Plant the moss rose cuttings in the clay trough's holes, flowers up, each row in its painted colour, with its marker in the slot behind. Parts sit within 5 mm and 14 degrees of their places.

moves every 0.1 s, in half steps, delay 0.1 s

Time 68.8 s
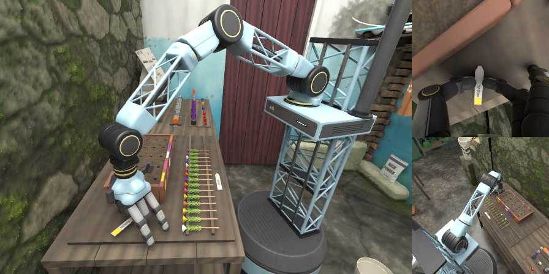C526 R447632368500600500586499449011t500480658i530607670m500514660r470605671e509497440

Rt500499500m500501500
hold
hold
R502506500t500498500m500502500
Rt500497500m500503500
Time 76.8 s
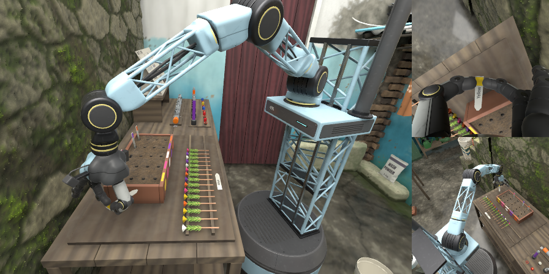C526 R436605360488599492415494553010t500480658i530613666m500514660r470613666e535479417

R495438540477510533500i500502499
R492440548475512537500
R490446554473514537500r500501499
R490458554473518537500
R488468554473520535500
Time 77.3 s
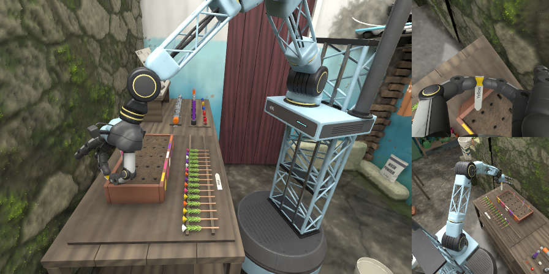C526 R433589372456586473426482564010t500480658i530615665m500514660r470615665e544456432

R488478552473520535500
R486482554473522535500e474480573
R486488552473526535500e481496537
R488494546471528535500e492510494
R488502546469530537500e500526452
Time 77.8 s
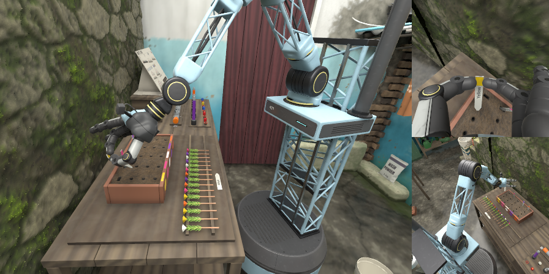C526 R430583386426560468448480583010t500480658i530615665m500514660r470616664e540451445

R488506544467534541500e503546418
R489508538466536543500e493564410
R489514532468538545500
R489516528473536543500
R493518520481530537500
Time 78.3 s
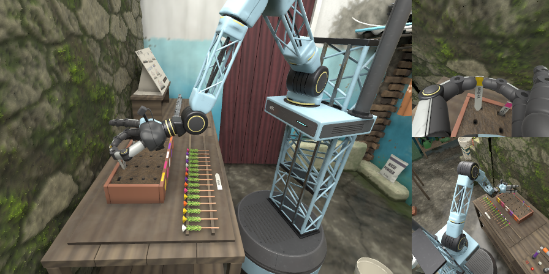C526 R427584396405525480477492597010t500480658i530615665m500514660r470616664e539462430

R498514510487520528500
R498508504493510516500
hold
hold
hold
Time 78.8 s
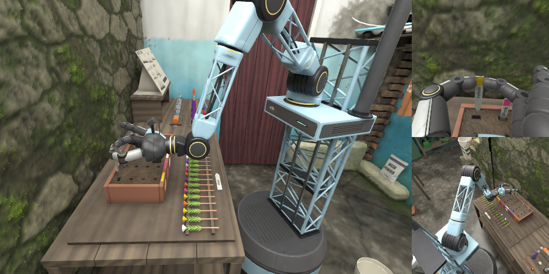C526 R426586400400505494493499600010t500480658i530615665m500514660r470616664e534475421

hold
R500510498498502500500
R502520498
R502528500498500502500
R504530502498500502500
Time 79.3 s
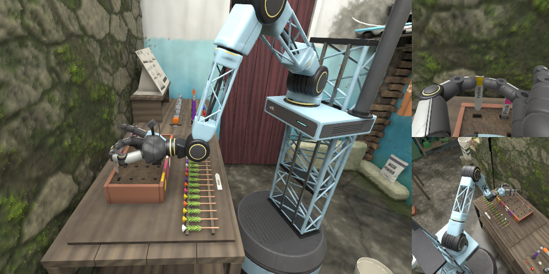C526 R426589399400504494494500600010t500480658i530615665m500514660r470616664e533479420

R502536502498500500500
R500538498
R500542500
R500540500
R502532502
